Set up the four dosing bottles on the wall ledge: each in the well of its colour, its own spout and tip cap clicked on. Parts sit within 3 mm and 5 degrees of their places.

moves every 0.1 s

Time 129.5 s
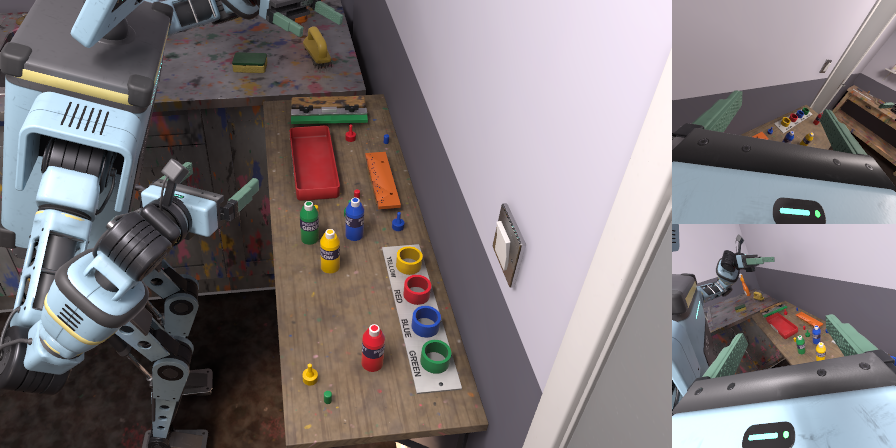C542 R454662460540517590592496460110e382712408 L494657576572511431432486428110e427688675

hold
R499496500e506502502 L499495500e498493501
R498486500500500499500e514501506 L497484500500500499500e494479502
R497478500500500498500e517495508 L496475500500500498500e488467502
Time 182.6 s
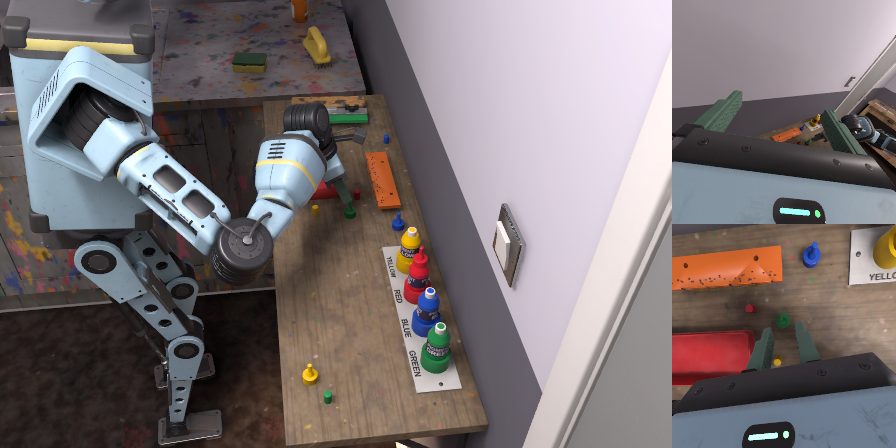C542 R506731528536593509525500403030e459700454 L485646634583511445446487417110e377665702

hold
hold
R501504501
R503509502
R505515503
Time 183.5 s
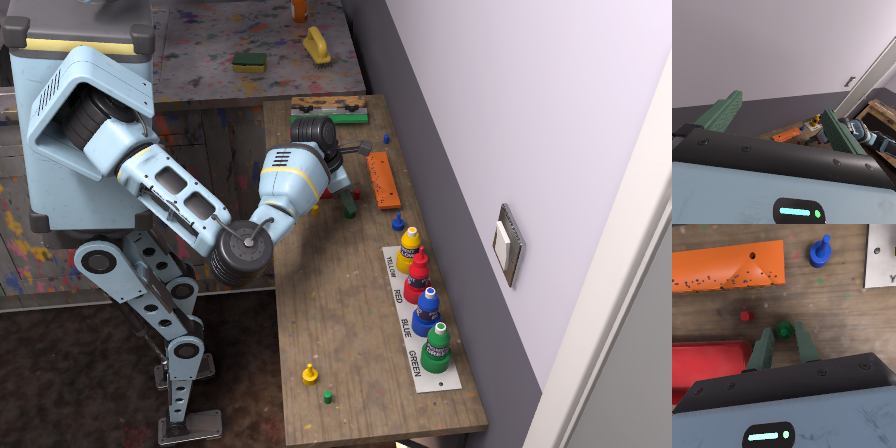C542 R509739530536593509526500403030e458703456 L485646634583511445446487417110e377665702

R500502500
hold
R500500500500500500470
hold
hold
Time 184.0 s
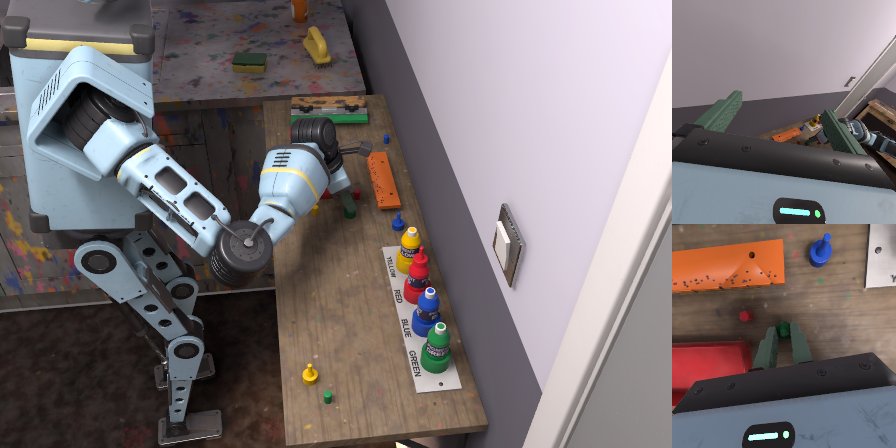C542 R509740530536593509526500403019e458703456 L485646634583511445446487417110e377665702

hold
hold
hold
R500499500
R500492500
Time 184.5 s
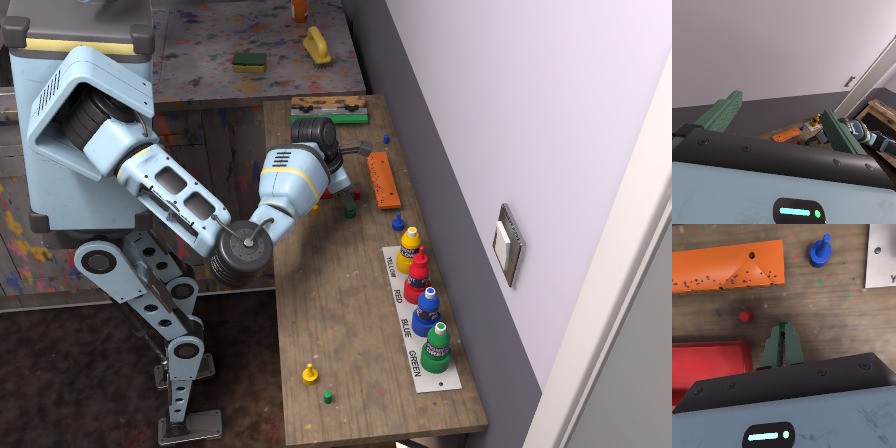C542 R509739530536593509526500403006e458703456 L485646634583511445446487417110e377665702

R501483499
R503471491
R506463480500501501500
R510465467500504501500
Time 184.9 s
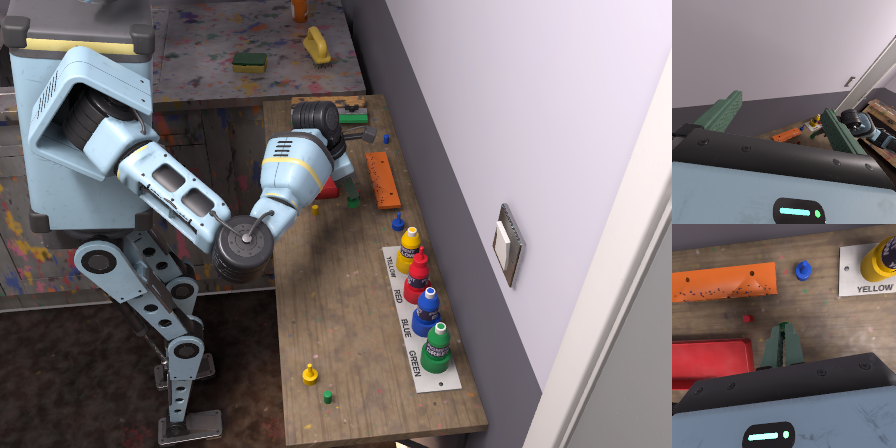C542 R510726524535593509524500403006e459698454 L485646634583511445446487417110e377665702

R513474458500508500500
R515483452500510500500
R516489449500511500500
R516492448500511500500
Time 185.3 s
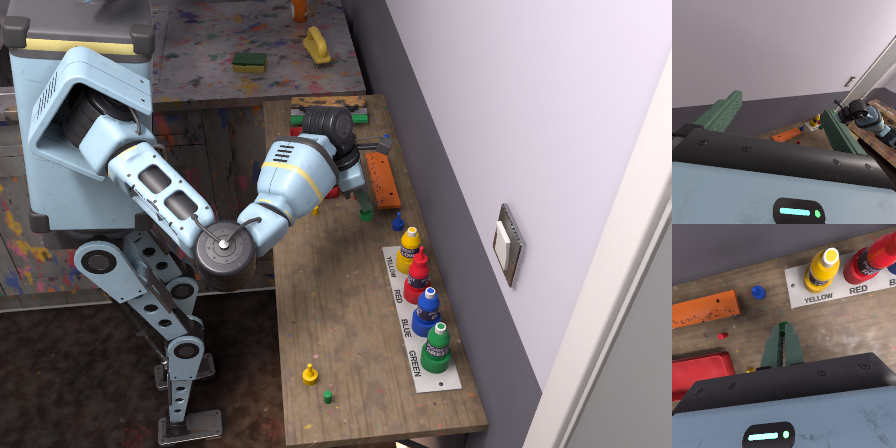C542 R516719506536593505511501401006e454691442 L485646634583511445446487417110e377665702

R515493448499511500500
R515494448499511500500
R516494448500511500500
R516494448500511500500
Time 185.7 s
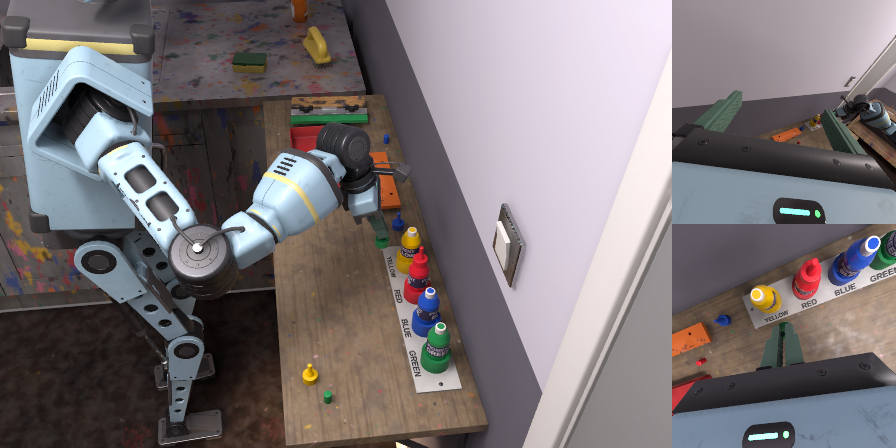C542 R523716480536593498493500400006e448685433 L485646634583511445446487417110e377665702

R516494448499511500500
R515494449499511500500
R515494449500511499500
R515493448500511499500
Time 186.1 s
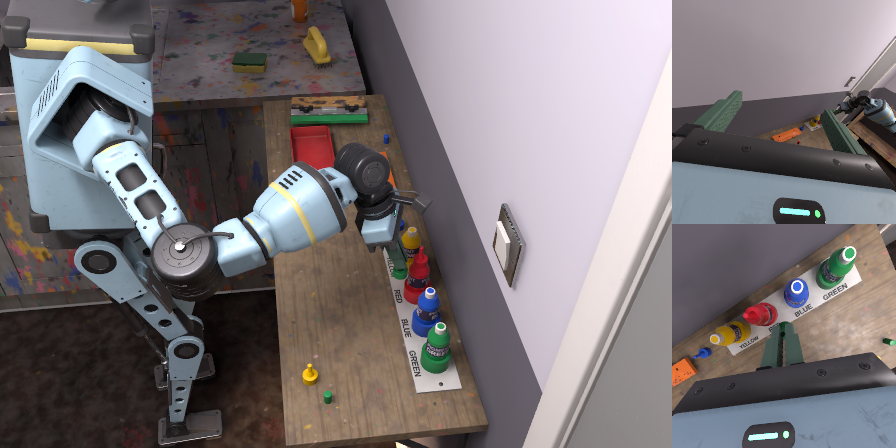C542 R530713457536593492476500403006e443680429 L485646634583511445446487417110e377665702

R515493448500510500500
R515494450499508500500
R514495454499505500500
R511496465
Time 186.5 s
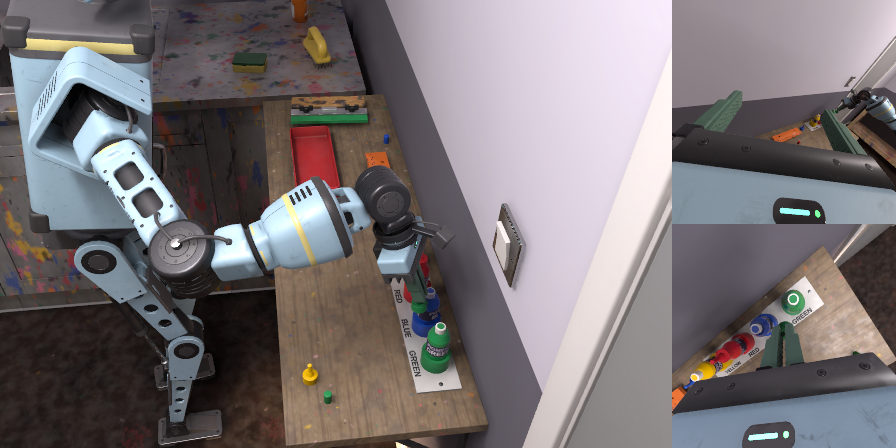C542 R535711438534593488467500406006e443678428 L485646634583511445446487417110e377665702

R507496478
R503498490
hold
hold
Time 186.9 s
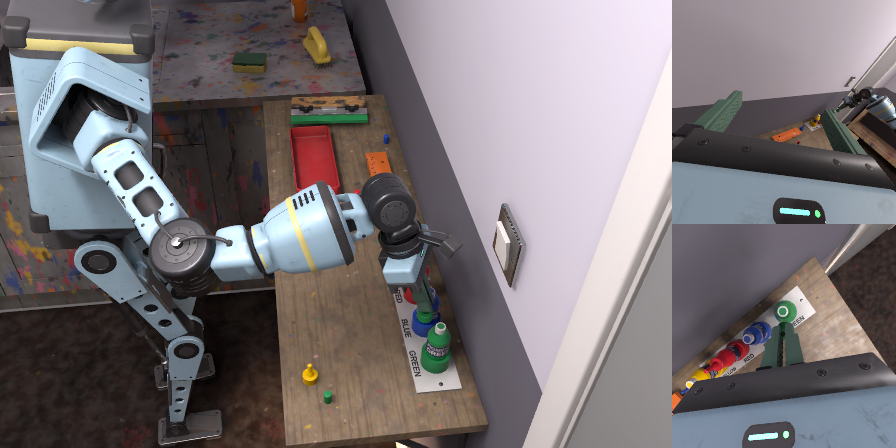C542 R537710432534593488467500406006e444677428 L485646634583511445446487417110e377665702

R500500501500501500500
hold
hold
R506500498
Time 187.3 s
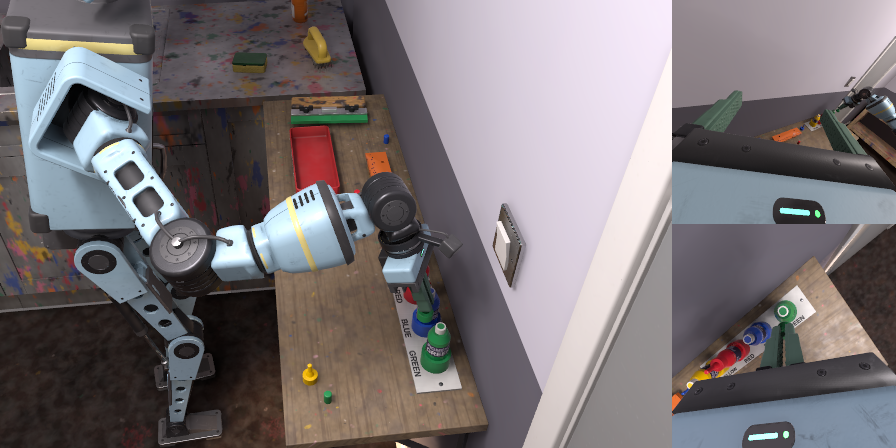C542 R537710432534593487466500406006e444677429 L485646634583511445446487417110e377665702

R512500496
R515502495
R514503495
R509504496
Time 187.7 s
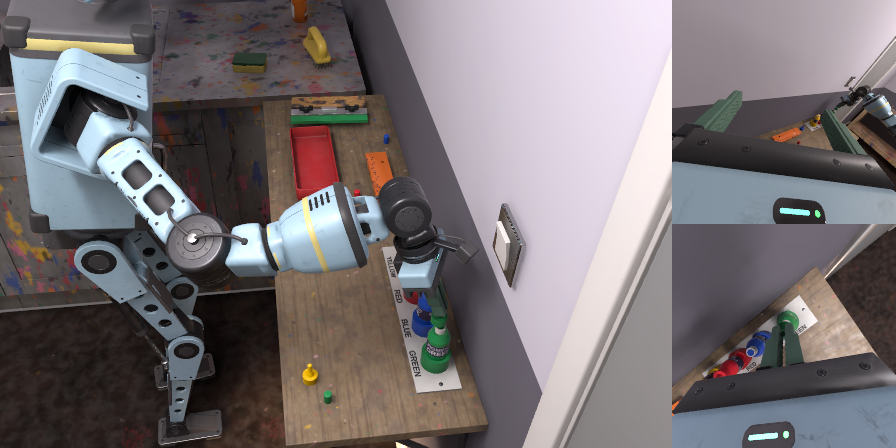C542 R543711430534593488466500406006e449678433 L485646634583511445446487417110e377665702

R504505498
R502505499
R501505500
R500506500
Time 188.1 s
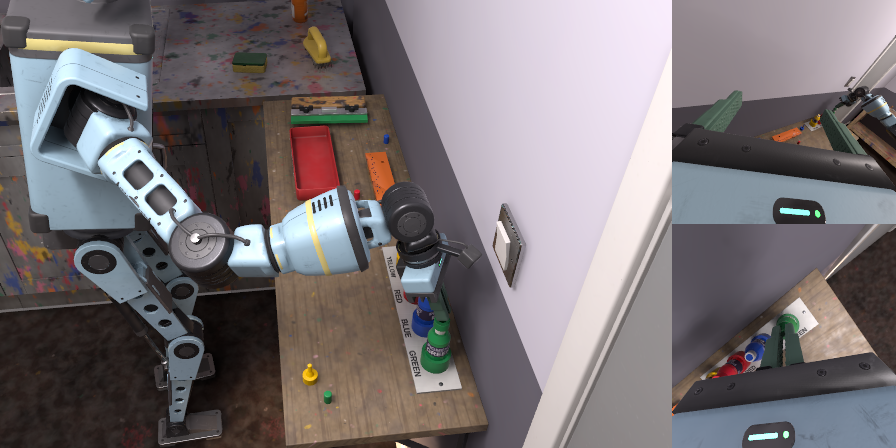C542 R544713429534593487466500406006e450679433 L485646634583511445446487417110e377665702

R499506500
R499503500
R500501500
hold
hold
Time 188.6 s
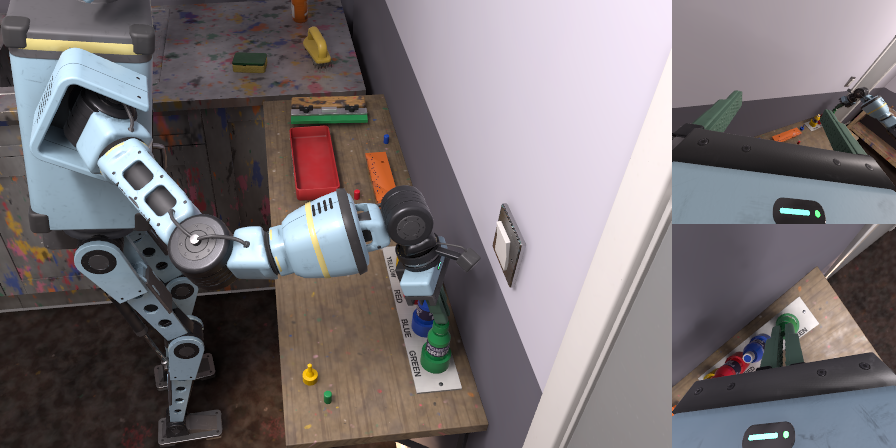C542 R544714429534593487466500406006e450679433 L485646634583511445446487417110e377665702

R500503500
R500507500
R500512500501500501500
R499514501501500502500
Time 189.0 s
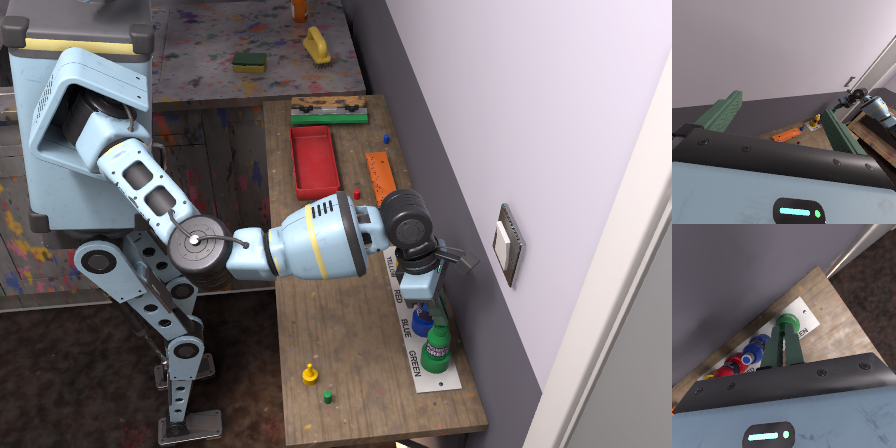C542 R544716429535593488466501406006e449680433 L485646634583511445446487417110e377664702

R499519501501499503500
R499524501501499504500
R499525500501500505500
R499522501
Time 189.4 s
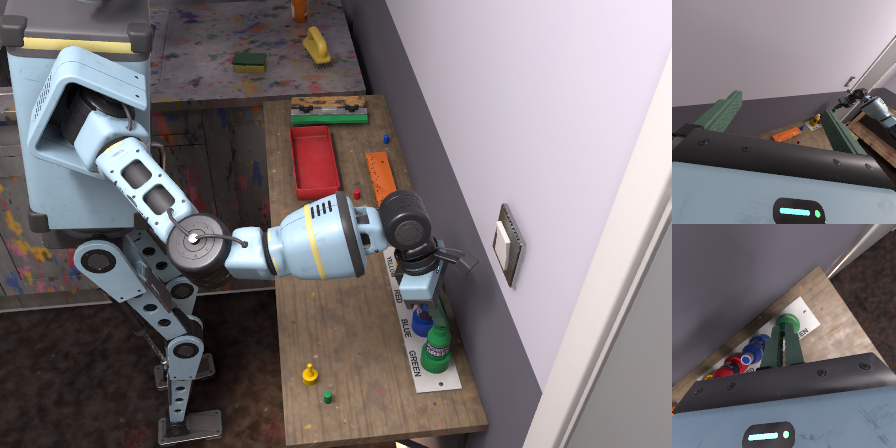C542 R544716429535593488466501406006e449680434 L485646634583511445446486417110e377665702

R500514501500500503500
R500505500500500502500
R500500500500500501500
R500496500
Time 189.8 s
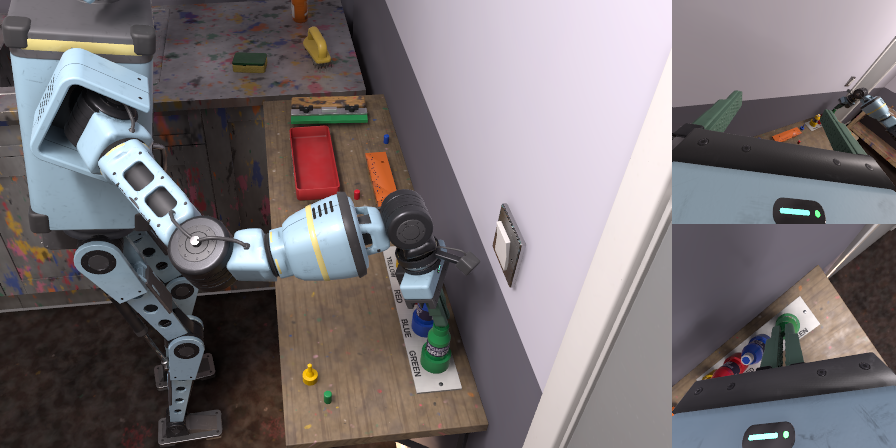C542 R544716429534593488466500406006e449680433 L485646634583511445446486417110e377665702

R500495500
hold
hold
hold
R500503500
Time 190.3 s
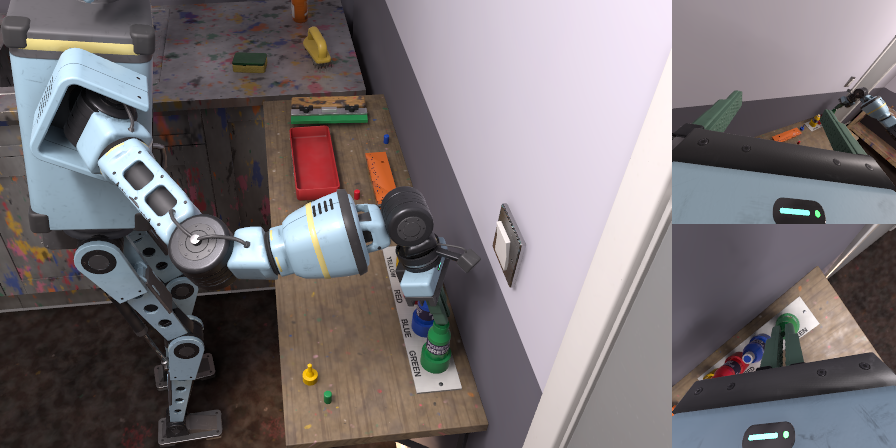C542 R544715429534593487466500406006e450679433 L485646634583511445446487417110e377665702

R500505500
R500505500
R500503500500500500515
hold
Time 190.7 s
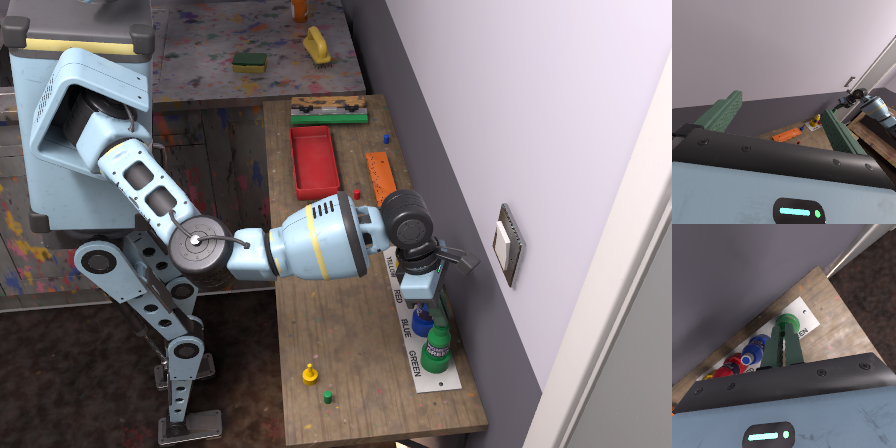C542 R544716429534593488466500406006e449680433 L485646634583511445446487417110e377665702

hold
hold
R498500501
R492499503
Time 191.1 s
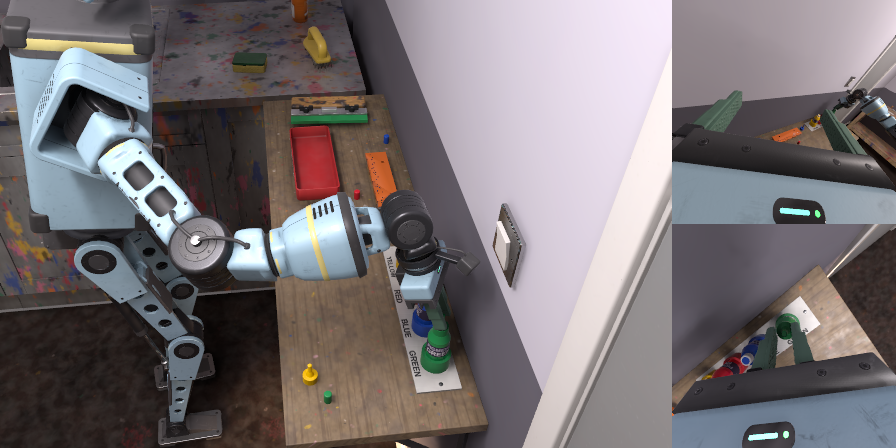C542 R544717430534593488466500406021e449680433 L485646634583511445446487417110e377665702

R485498507
R476497519500499500500
R471496532500498500509
R475496543501495500500
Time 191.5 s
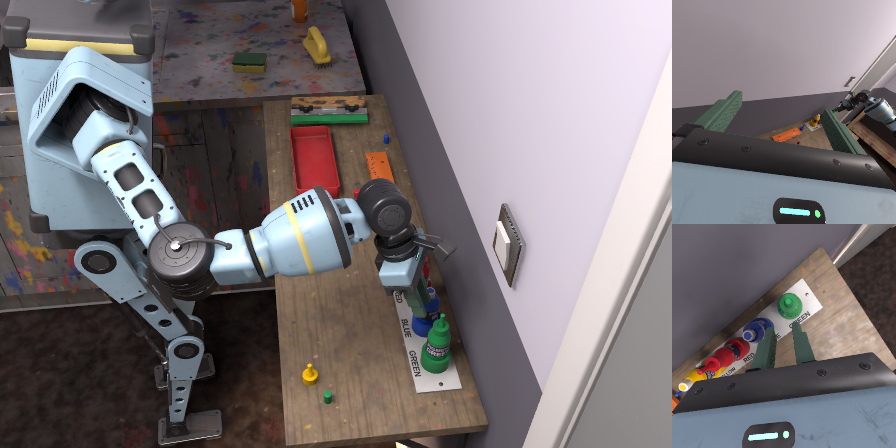C542 R534715438535593488467500405030e442678427 L485646634583511445446487417110e377665702

R483497550501492500500
R491499553500491500500
R495500555500490500500e514507511
R498500555501489500500
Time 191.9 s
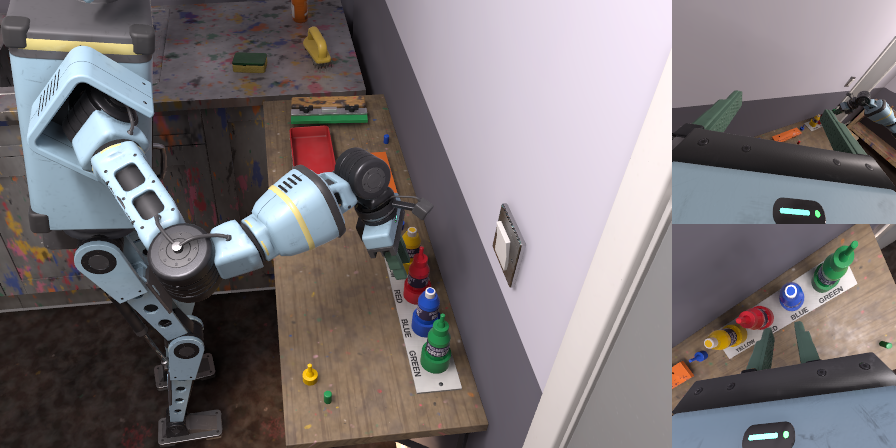C542 R529714460537593492480500402030e443680429 L485646634583511445446487417110e377665702

R499500555501489500500
R499502555500490500500
R499503555500490500500
R499505554500490500500
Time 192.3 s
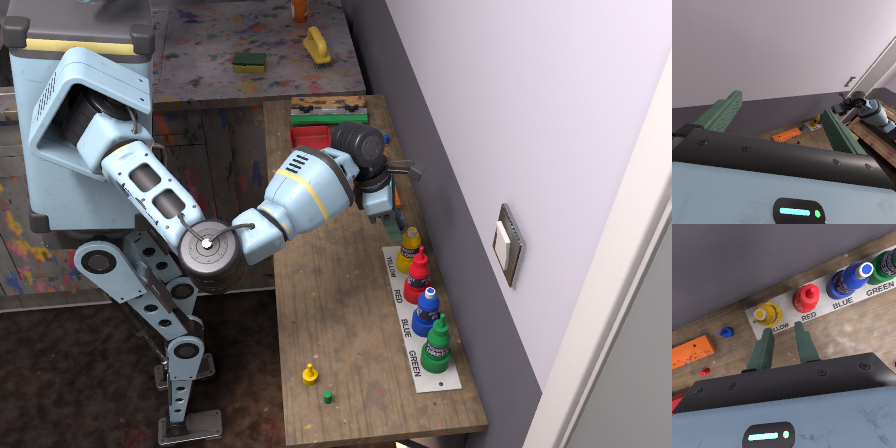C542 R529715481537593498494500400030e452685438 L485646634583511445446487417110e377665702

R499508554500490499500
R498513553500490499500
R499517551500490500500
R501522547500492500500
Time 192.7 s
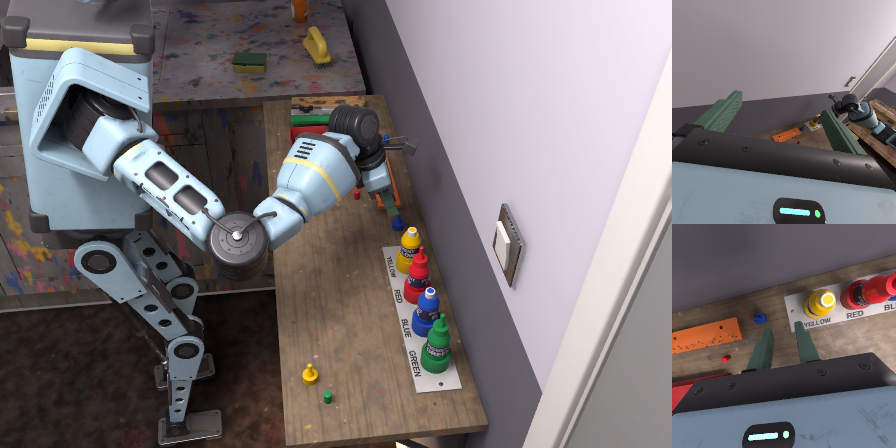C542 R529720507538592504511500401030e460691449 L485646634583511445446487417110e377665702

R503526541501494500500
R504524525
R505518511500499500500
R503510503
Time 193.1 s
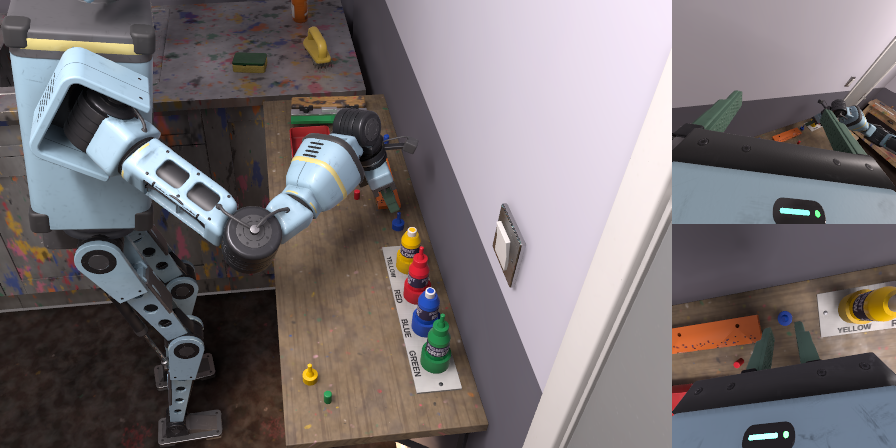C542 R531730519537593506516500401030e463697458 L485646634583511445446487417110e377665702

hold
R500500499
hold
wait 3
R500500499
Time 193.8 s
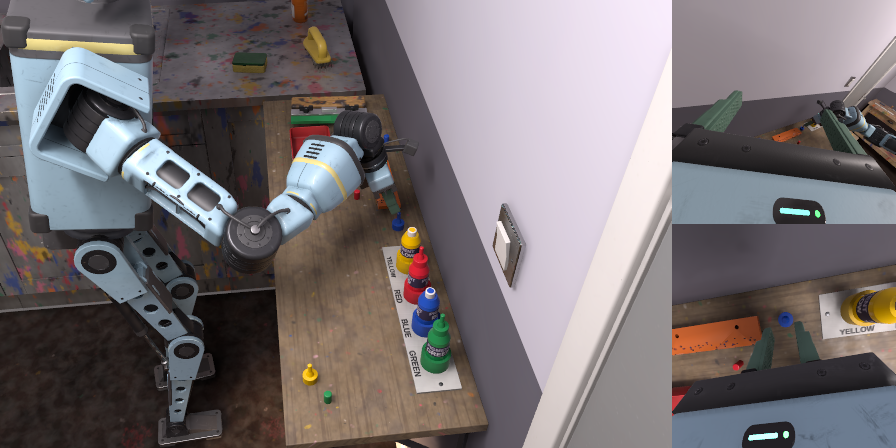C542 R531731520537593506516500401030e463697458 L485646634583511445446487417110e377665702

hold
hold
hold
R502504500
R504509500
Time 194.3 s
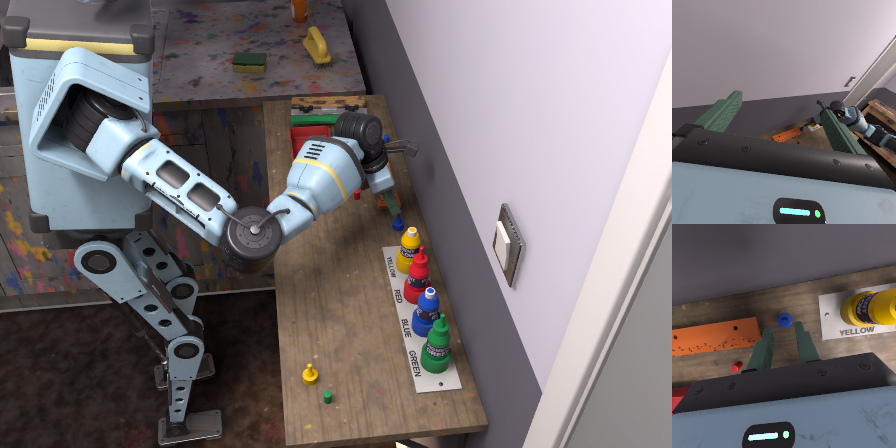C542 R532732519537593506516500401030e463697458 L485646634583511445446487417110e377665702

R506515500
R508519501
R507517501
R504511501
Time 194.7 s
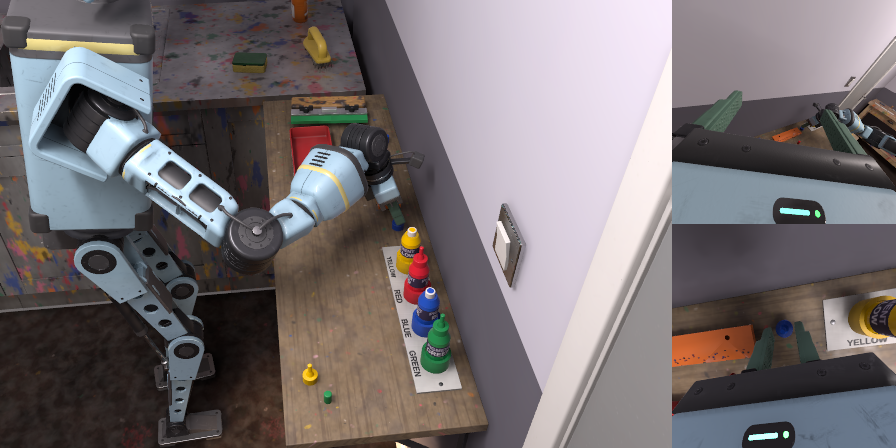C542 R534739519537593506516500401030e463699460 L485646634583511445446487417110e377665702

R502505500
hold
hold
R500500500500500500470
hold
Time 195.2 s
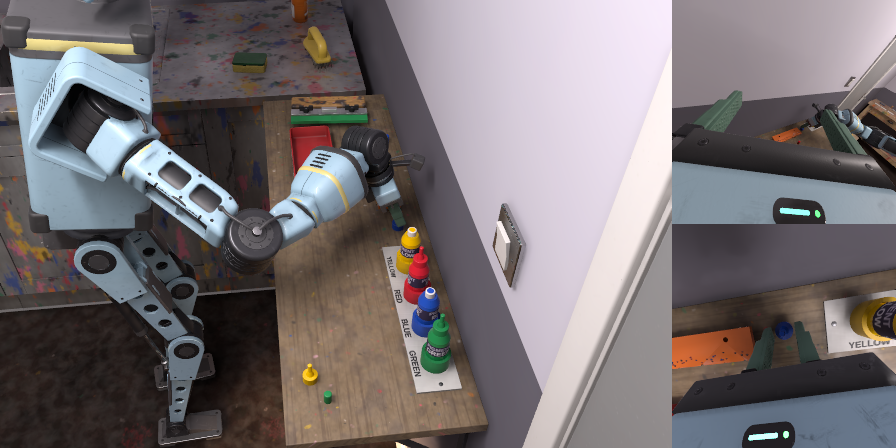C542 R535740519537593506516500401029e463700460 L485646634583511445446487417110e377665702

hold
hold
hold
hold
R500498500
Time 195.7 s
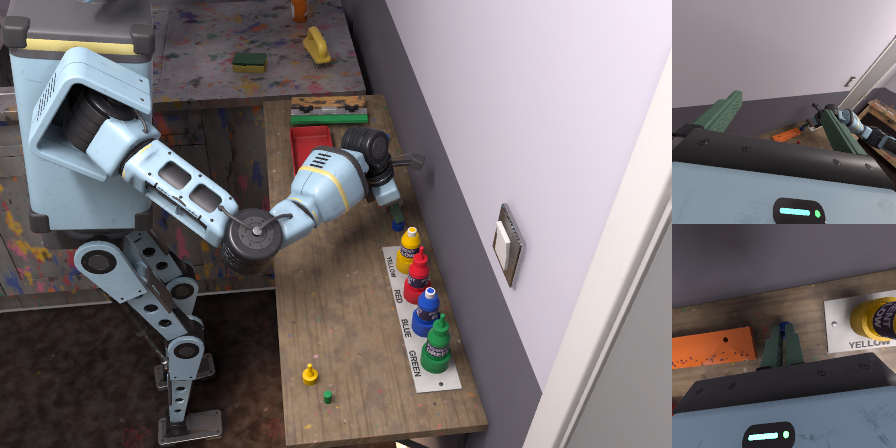C542 R535740519537593506516500401006e463700460 L485646634583511445446487417110e377665702

R497492500
R494484498
R492472492500501500500
R490462485500502500500
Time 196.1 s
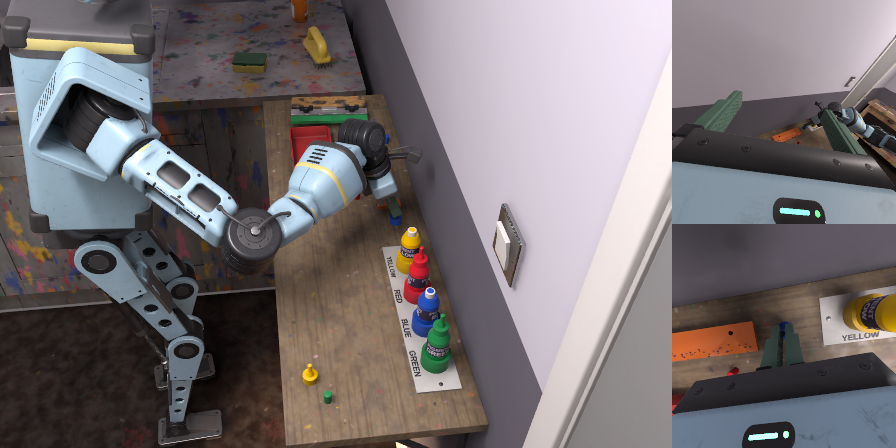C542 R532733518538592506516500401006e463697458 L485646634583511445446487417110e377665702

R491458476500505500500
R495461469500508500500
R498466461500509500500
R499473456500509501500
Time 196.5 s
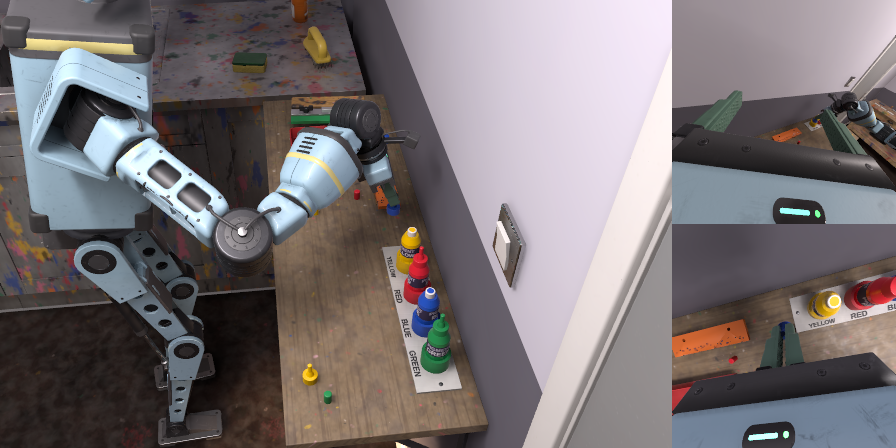C542 R530716505539592502505500400006e460690449 L485646634583511445446487417110e377665702

R500481452500509501500
R501487449500510500500
R500493447500510500500
R500496447499509500500
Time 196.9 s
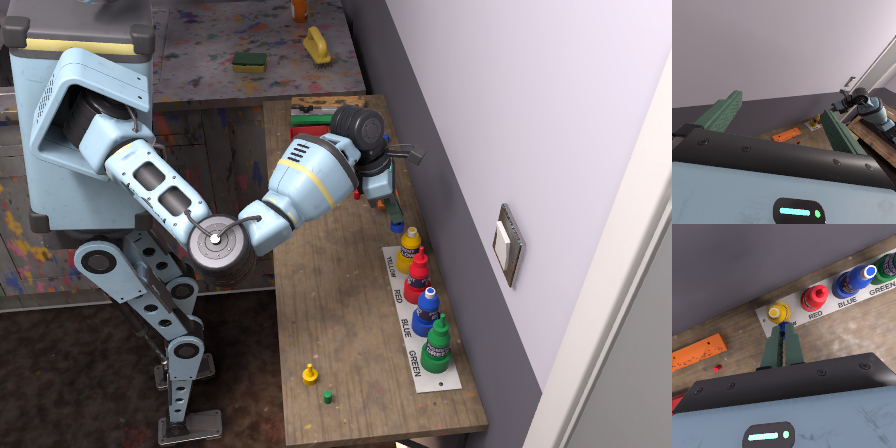C542 R529709483538592497491501400006e453684438 L485646634583511445446487417110e377665702

R500499447499509500500
R502500447500509500500
R506501449500508500500
R509502454500506500500
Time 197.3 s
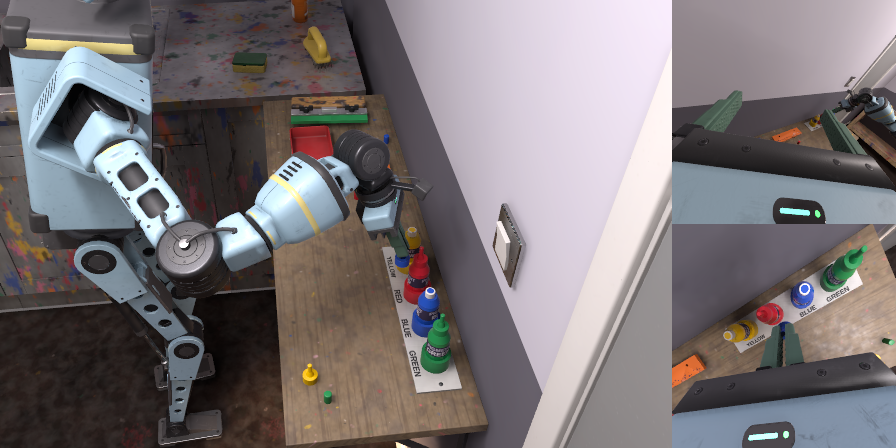C542 R530709460537592492478500402006e445679429 L485646634583511445446487417110e377665702

R512503469
R513503484
R509502495
hold
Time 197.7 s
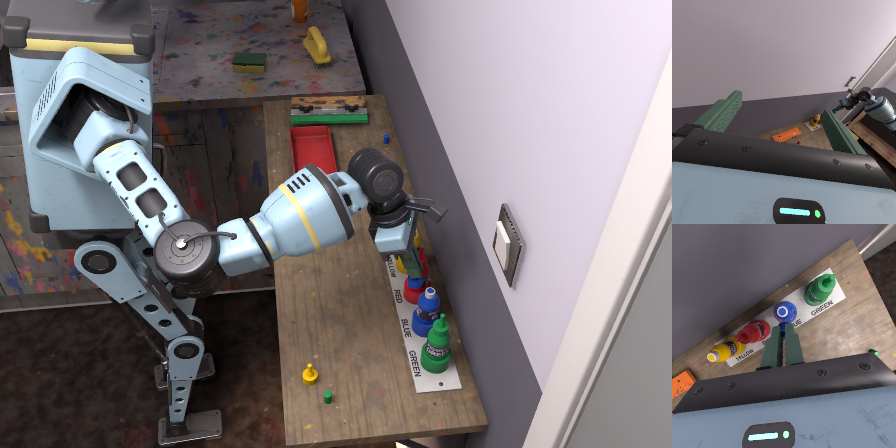C542 R534710451537593491476500403006e445679429 L485646634583511445446487417110e377665702

hold
hold
hold
hold
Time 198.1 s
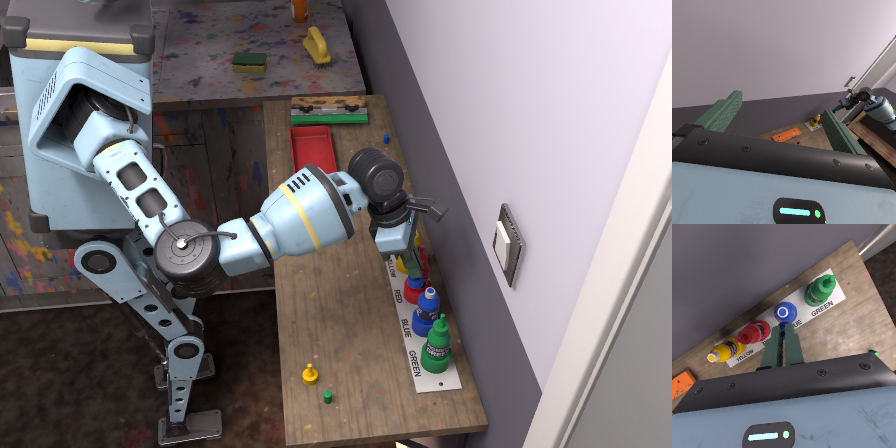C542 R535710451537592491476500403006e445679430 L485646634583511445446487417110e377665702

R506500499
R512500497
R515501496
R514502496
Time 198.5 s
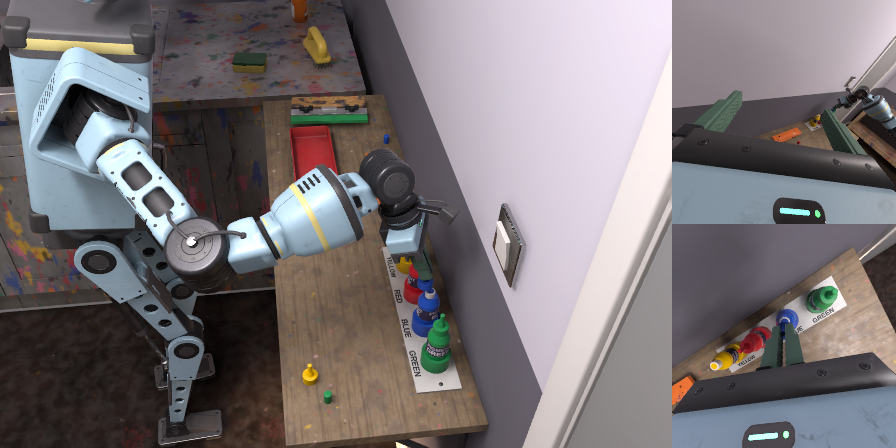C542 R540710450537593491476500403006e448680432 L485646634583511445446487417110e377665702

R509504498
R504505499
R501505499
R500505500
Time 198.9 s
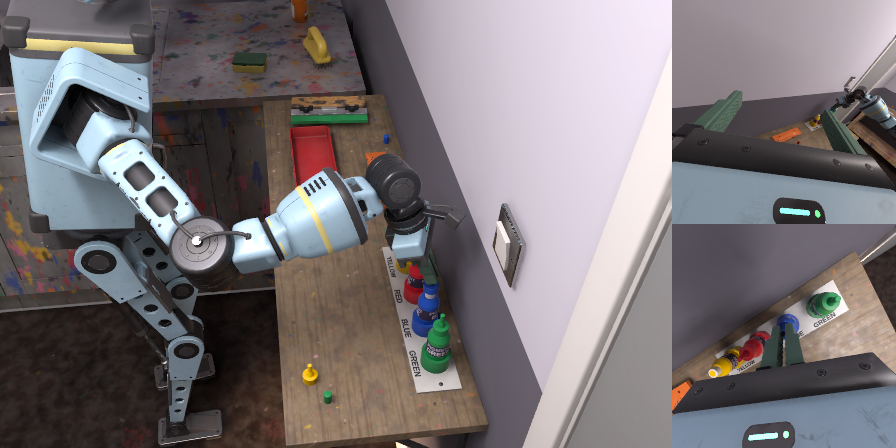C542 R541712449537592491476500403006e449681434 L485646634583511445446487417110e377665702

R500506500
R500506500
R500504500
hold
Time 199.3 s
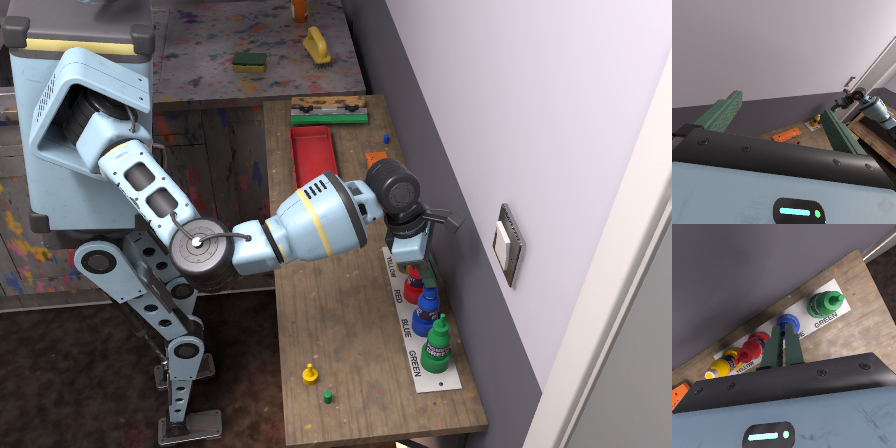C542 R542714449537592491476500403006e449681434 L485646634583511445446487417110e377665702

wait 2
R500504500
R500508500
R500511500500501501500
R499514500500501503500
